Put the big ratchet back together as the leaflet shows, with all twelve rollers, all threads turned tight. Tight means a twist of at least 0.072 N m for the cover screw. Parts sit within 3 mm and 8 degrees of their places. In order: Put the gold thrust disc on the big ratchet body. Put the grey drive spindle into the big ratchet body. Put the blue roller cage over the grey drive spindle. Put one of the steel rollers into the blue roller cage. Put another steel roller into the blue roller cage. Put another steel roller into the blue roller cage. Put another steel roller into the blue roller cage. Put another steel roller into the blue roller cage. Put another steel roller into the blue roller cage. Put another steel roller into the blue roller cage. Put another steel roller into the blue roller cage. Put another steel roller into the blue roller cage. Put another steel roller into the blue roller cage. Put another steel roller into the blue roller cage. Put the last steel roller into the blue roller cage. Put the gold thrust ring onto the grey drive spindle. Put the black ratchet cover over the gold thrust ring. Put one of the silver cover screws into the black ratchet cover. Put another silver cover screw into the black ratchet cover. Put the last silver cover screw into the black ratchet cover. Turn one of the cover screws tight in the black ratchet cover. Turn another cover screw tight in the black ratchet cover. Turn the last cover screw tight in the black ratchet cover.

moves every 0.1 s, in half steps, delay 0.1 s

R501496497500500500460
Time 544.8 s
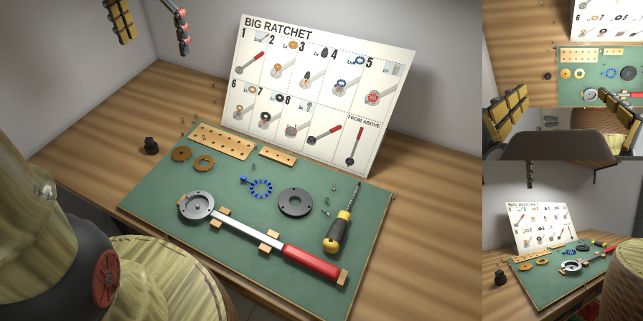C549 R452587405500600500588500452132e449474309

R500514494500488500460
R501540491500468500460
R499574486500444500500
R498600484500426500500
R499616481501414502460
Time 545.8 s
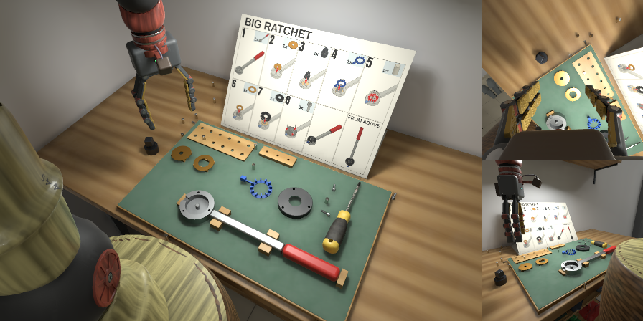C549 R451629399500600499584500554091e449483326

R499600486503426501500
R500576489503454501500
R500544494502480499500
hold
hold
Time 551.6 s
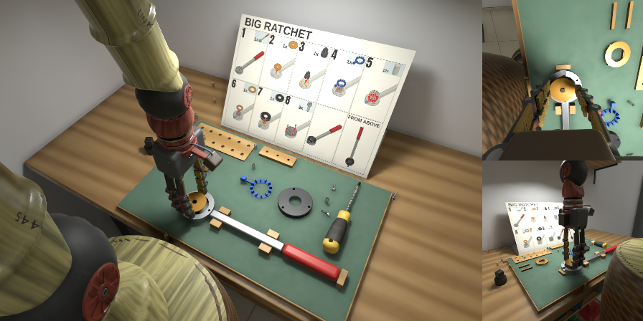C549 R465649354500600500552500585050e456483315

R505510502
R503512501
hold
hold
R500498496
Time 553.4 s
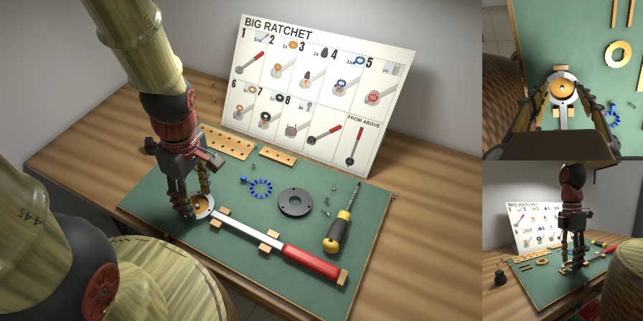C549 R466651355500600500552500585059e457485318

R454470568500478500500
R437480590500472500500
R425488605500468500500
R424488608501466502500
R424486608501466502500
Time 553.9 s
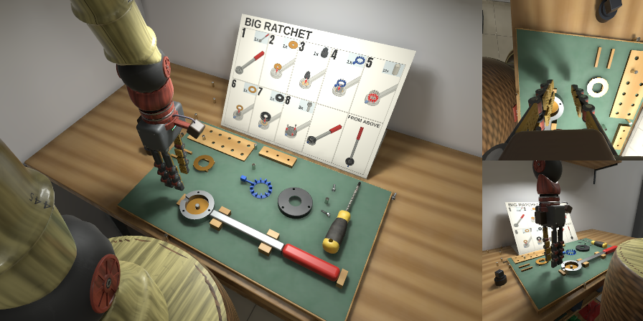C549 R454646372501600499536500593035e450485323

R424484606501466504500
R425486605501466504500
R430490599503468503500
R447502577503476501500
R463512549503484501500
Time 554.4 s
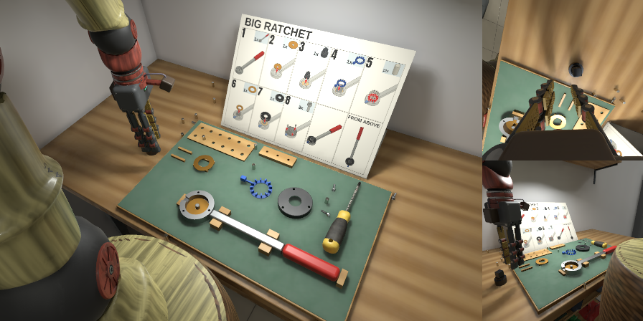C549 R435644399501600499507501600035e441491336

R485512521
hold
R501496497
R500496496501500502500
hold
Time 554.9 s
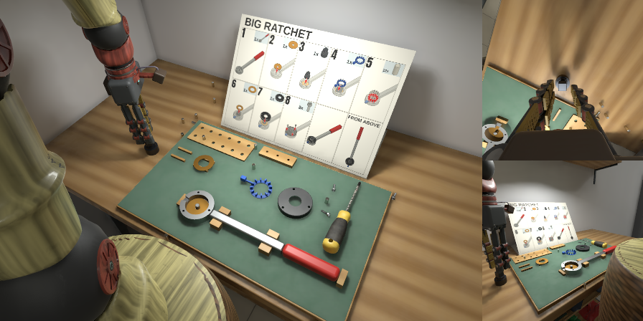C549 R430646406500600500500500600035e439494341

hold
R502496499
hold
hold
hold
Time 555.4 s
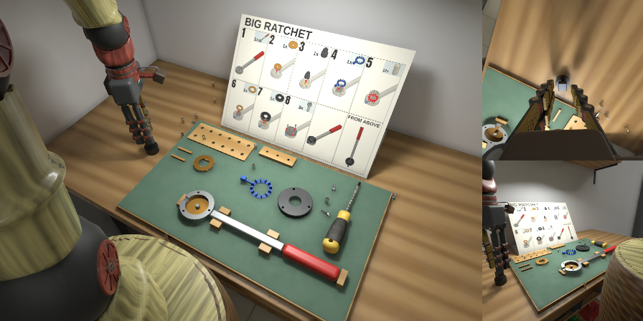C549 R430646406500600500500500600035e439494341

R501494497
hold
hold
hold
R500502496500498500500
R499506496
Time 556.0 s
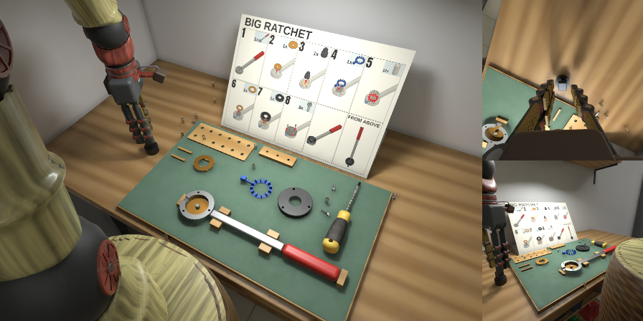C549 R430645406500600500500500600035e439494341

R499514496502498499500
R501518497
R500522496
R501520497
hold
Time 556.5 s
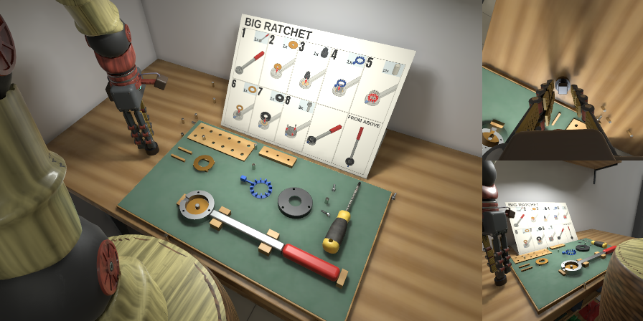C549 R430650405500600500499500600035e439496343

R501502497
hold
R500496496500500500475
R501496497
hold
hold
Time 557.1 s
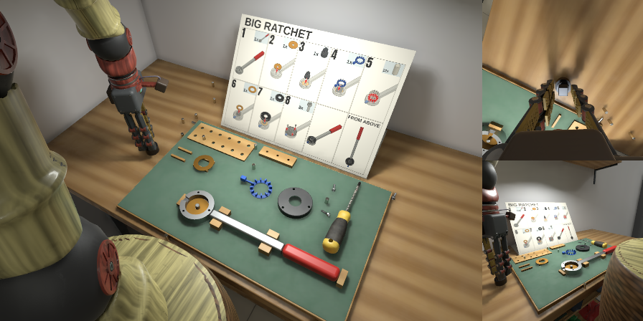C549 R430652405500600500499500600035e438497345

hold
hold
hold
hold
hold
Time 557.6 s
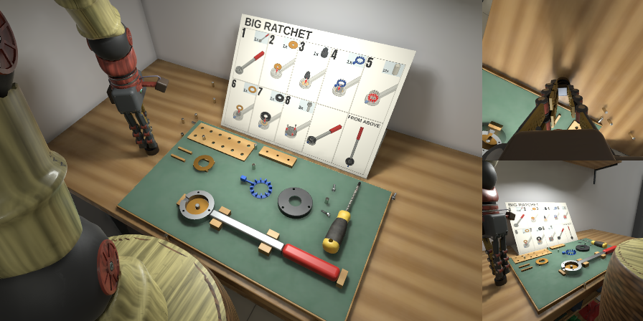C549 R430652405500600500499500600019e438497345

hold
hold
hold
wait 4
R499498496
hold
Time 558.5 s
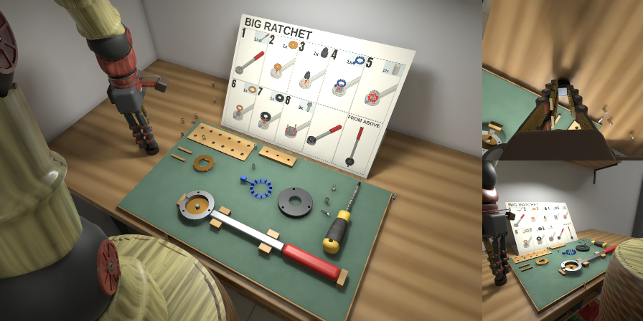C549 R430652405500600500499500600018e438497345

hold
hold
R501474497
R505452491
R525438466501510502500
R546446432500520500500
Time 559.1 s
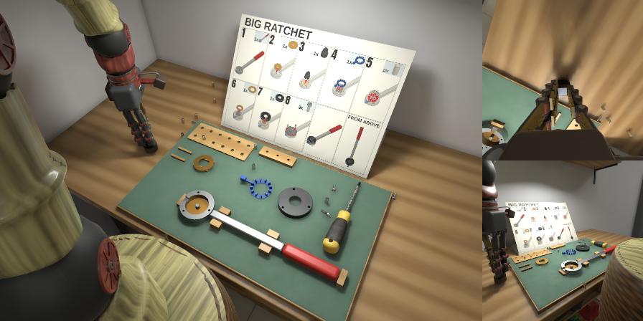C549 R430648405500600500499500600018e439495342

R564464408500528500500
R570478399499532498500
R571490397497532499500
R570490399497532499500
R572490398497532499500
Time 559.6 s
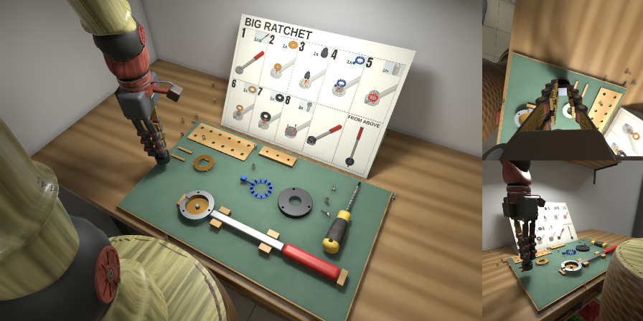C549 R444640384500600501522499598018e446485324

R571490397499532498500
R570490399499532498500
R564492408497530499500
R550504431497522499500
R532514455497512499500
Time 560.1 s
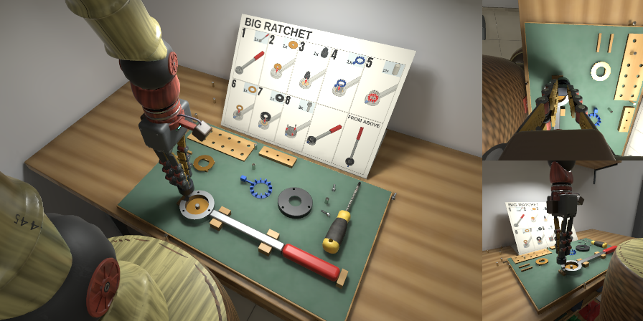C549 R462639360499600501547500588018e453480308

R513512480499506498500
R505504491
R501496497
hold
hold
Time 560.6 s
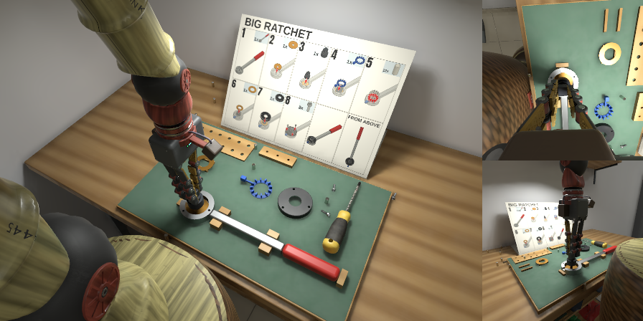C549 R466642354500600500552500585018e454480307

hold
hold
hold
R501500497
R502504499
R502508499
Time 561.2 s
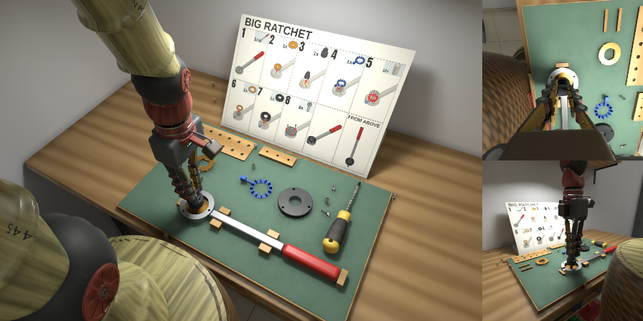C549 R466642354500600500552500585018e454480307

R501508497
R500508496
R500506496
R501504497
hold
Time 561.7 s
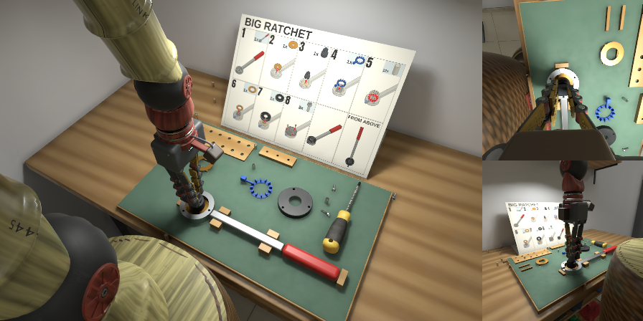C549 R466645354500600500552500585018e455482310

hold
hold
R501500497
R501506497
R501506497
hold
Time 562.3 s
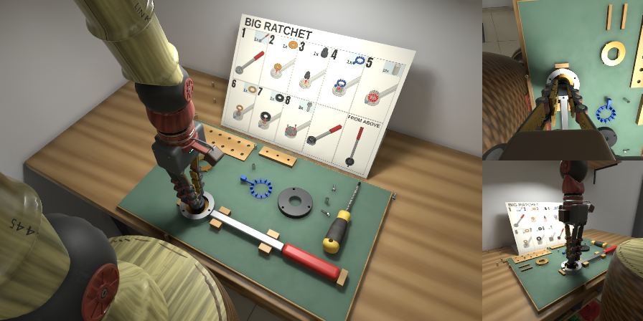C549 R466646354500600500552500585018e455483311

hold
hold
R499496498500500500512
hold
hold
hold
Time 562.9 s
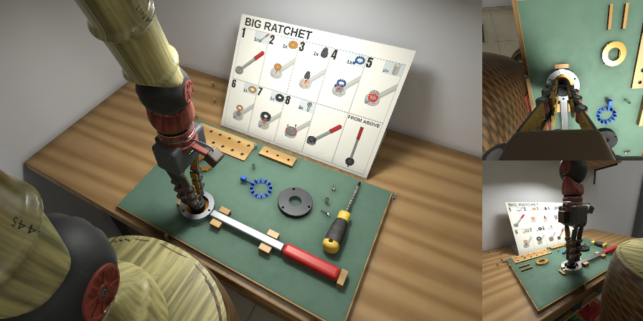C549 R466647355500600500552500585019e455483312

R500498496
hold
hold
hold
R501472497
R505448502
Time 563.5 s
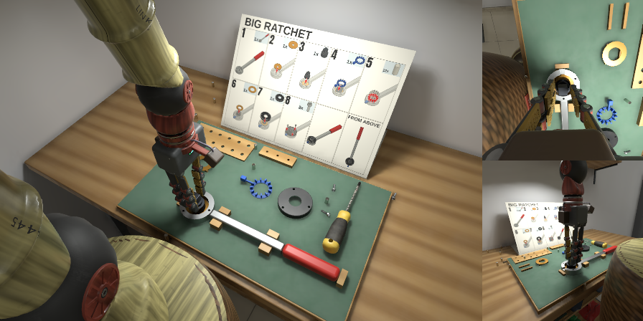C549 R466647354500600500552500585031e455483312

R526436516
R549448530500500500494
R575480552498498501500
R589514566
R590538565
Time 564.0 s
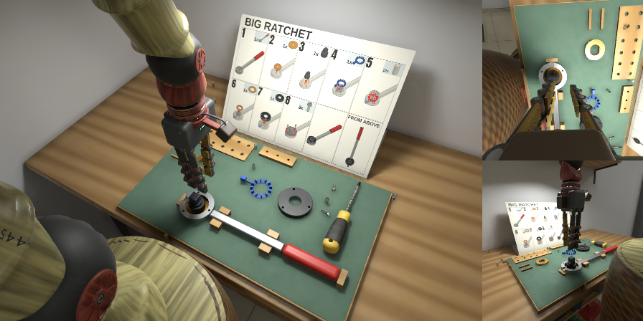C549 R474636360500600501552500585031e456479307

R581544558
R555544534
R527542513
R506528500
hold
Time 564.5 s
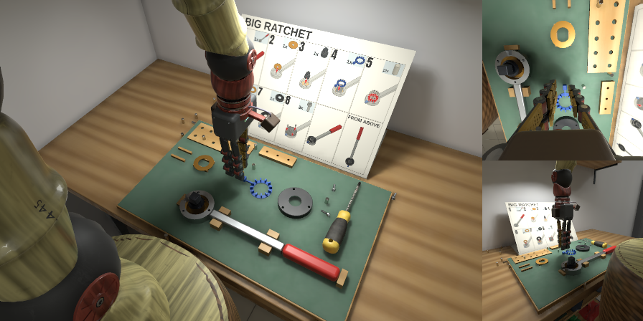C549 R491647373499600499552502586025e468488324

hold
hold
hold
R503502501502500499500
R501508504
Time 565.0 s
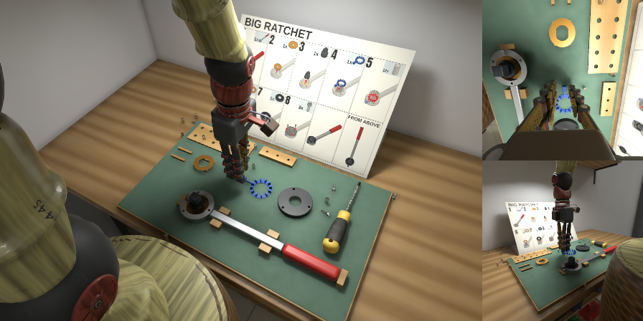C549 R491648373500600499552501586025e469489325

R501514502
R502516499
R501516497
R501516497
hold
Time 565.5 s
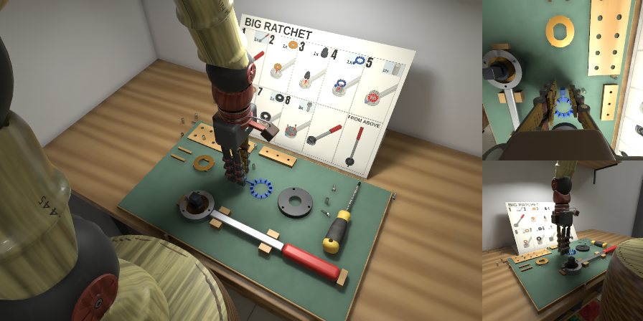C549 R491653374500600500552500586025e470491328

R501502497
hold
R500498496502500499476
hold
hold
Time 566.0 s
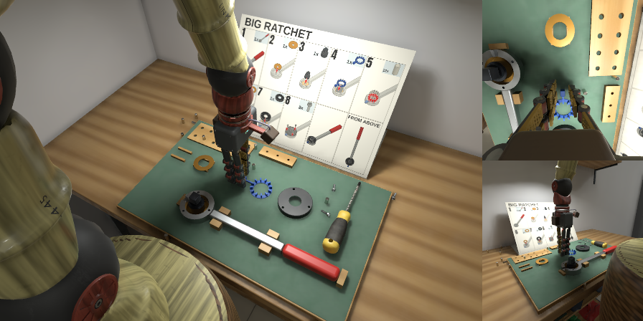C549 R491654374500600501552499586025e470492329

hold
hold
hold
hold
hold
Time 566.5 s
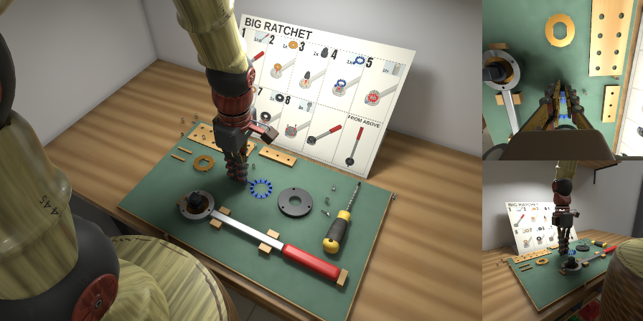C549 R491654374501600501552499586010e470492329

hold
hold
hold
hold
R491472495
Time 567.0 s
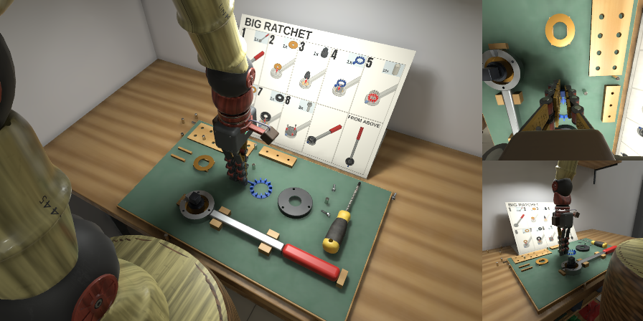C549 R491654374501600501552499586009e470492329

R477448490
R442434480500502500500
R408440468
R386446461
R383450460
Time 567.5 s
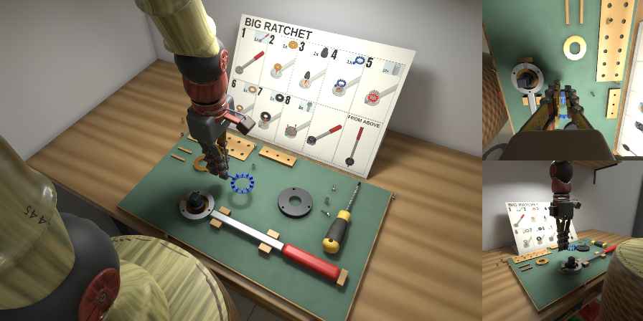C549 R477642369502600501552498585009e461485319

R395458462497500503500e454472449
R412468468e467480461
R440492479e482492492
R466516485
R486532493
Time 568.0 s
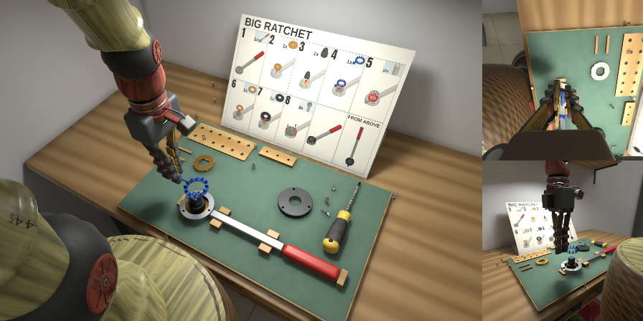C549 R455636362501600500552499585009e450478306

R497538497
R500538496
R501534497
R500520496
hold
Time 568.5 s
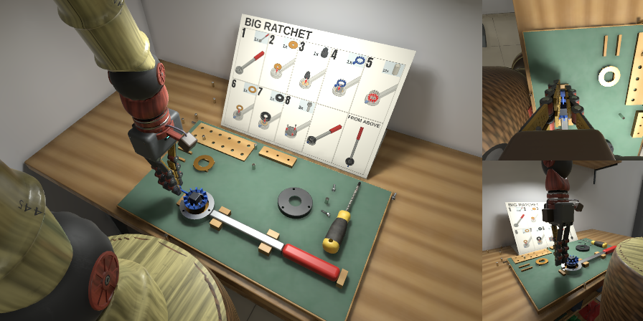C549 R454645362500600499552501585009e450482315

hold
hold
R500498500
hold
hold
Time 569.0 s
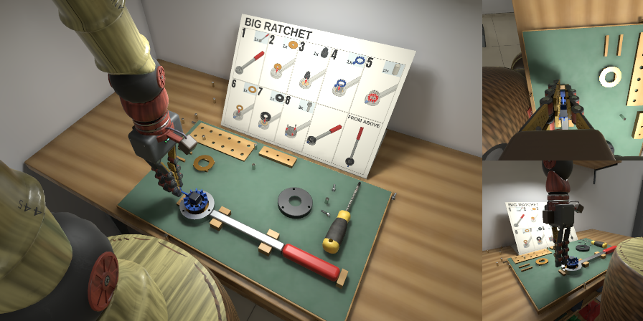C549 R454646362500600500552500585009e450483316

hold
R500500496
R500504496503498501500
R500508496
R500508496
hold
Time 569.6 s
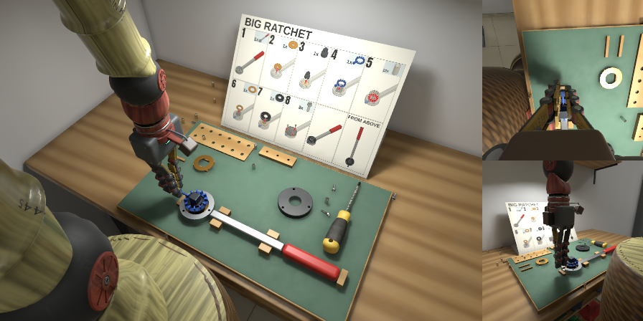C549 R454647362500600501552500586009e451483317

R501502497
R503500497
R503502497
R503502497
R501504497
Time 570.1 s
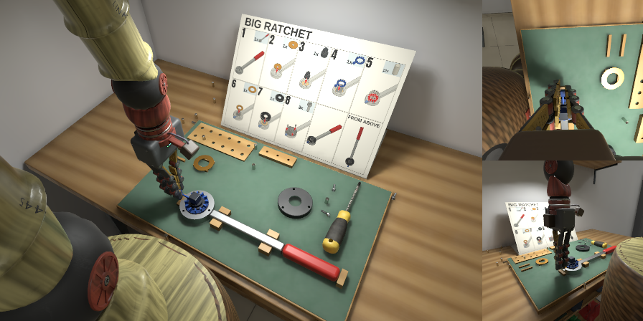C549 R454648361500600501552500586009e451484318

R499502498
R497502499
R497500499501500502500
R497500499501500504500
R499500498502500506500
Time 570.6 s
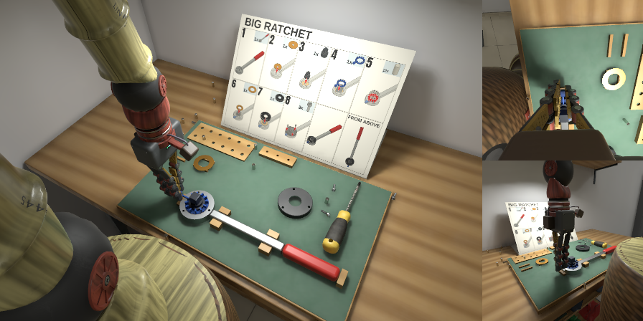C549 R454650361500600500552500586009e451485319

R501502497505500507500
R503502497505500507500
R503502497
R503500497501500502500
hold
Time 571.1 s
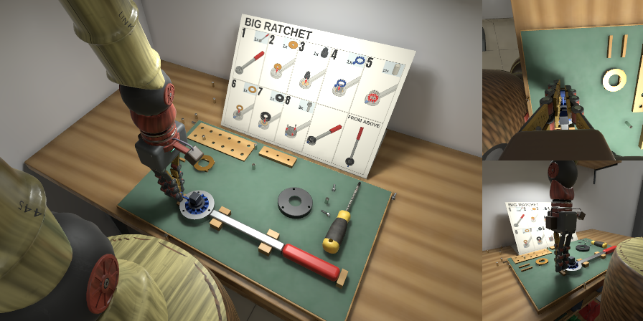C549 R454650361496600503552500586009e452485319

hold
hold
R501498497500500500510
R501498497500500500509
hold
hold
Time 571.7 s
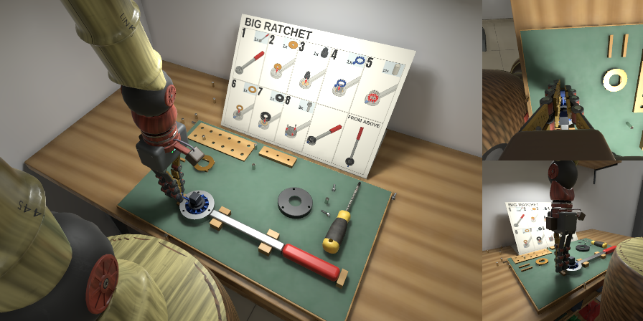C549 R454651361495600503552500586009e453486319

hold
hold
hold
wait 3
R509474505
R522456517
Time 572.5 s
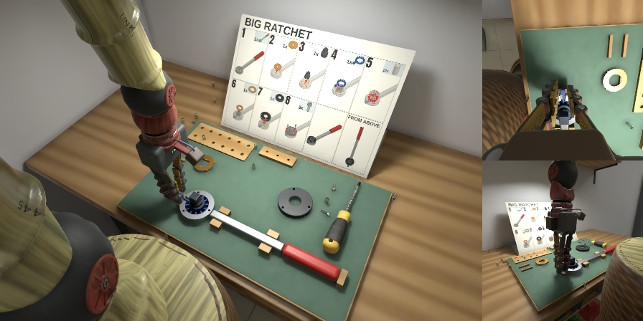C549 R455651361495600503552500586018e453486319

R552458544
R580480565499500498500
R599496581497498497500
R603500586496498495500
R600500585498498494500
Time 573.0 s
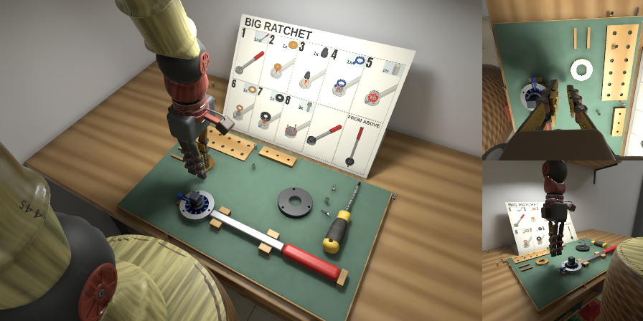C549 R471645376496600502551501586018e458485321

R599498581
R598496579500498496500
R593500577500498494500
R571510560
R548520539
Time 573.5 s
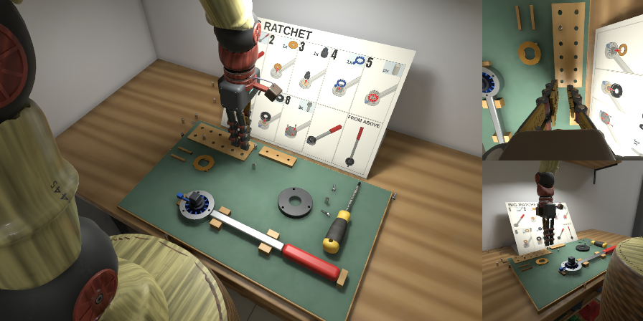C549 R495645396499600500550501587018e470493335

R524514516501500497500
hold
hold
hold
hold
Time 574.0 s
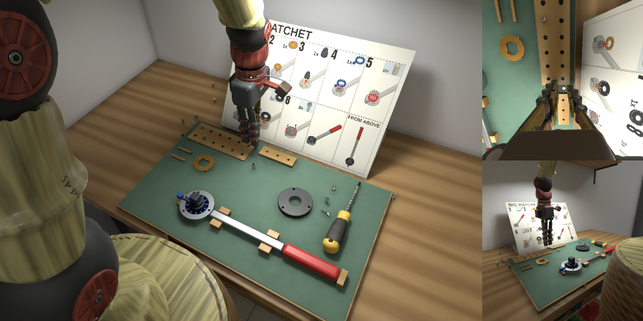C549 R499648400500600500550500587018e473497340

hold
hold
R500502500
R499508503
R499514503
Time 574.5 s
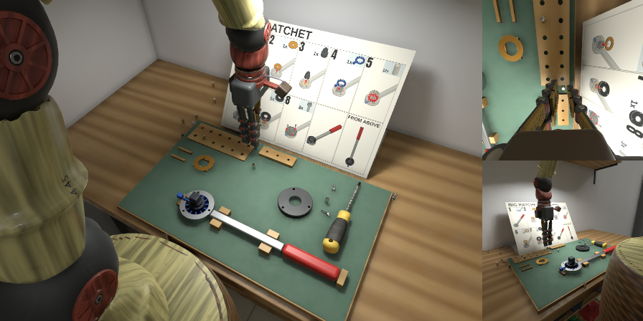C549 R499648400500600500550500587018e473497340

R500516500
R501516497
R500516496
R501508497
hold
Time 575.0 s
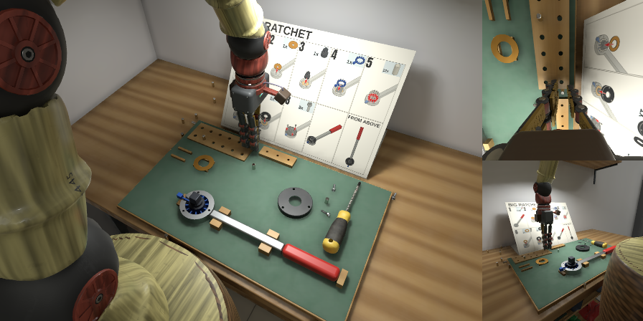C549 R499653401500600500550500587018e474500343

hold
R501496497500500500482
hold
hold
hold
hold
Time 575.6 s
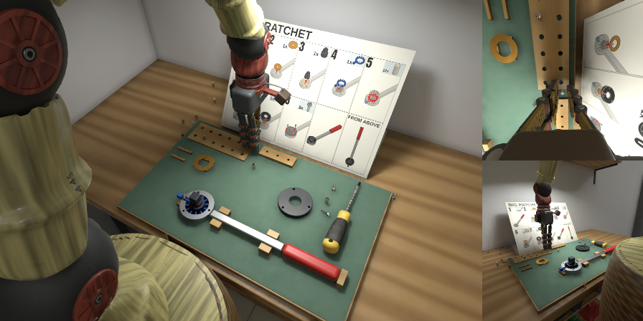C549 R499653401500600500550500587016e474500343

hold
hold
hold
hold
hold
